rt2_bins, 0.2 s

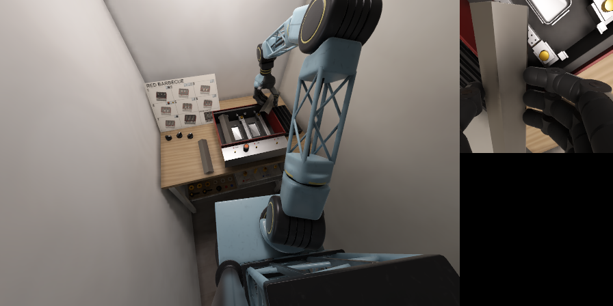R 774 -117 157, -7 -11 -99, 58 81 -13, 49, tips 0 -79 175, 30 -7 164, 0 -7 164, -30 -7 165. Base. Camera 9 195 795, 53 -7 -84, -13 -99 0

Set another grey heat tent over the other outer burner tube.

0 87 144 128 123 130 192 198 128 128 128 128 128 128 128 128 128 128 128 128 128 128 128
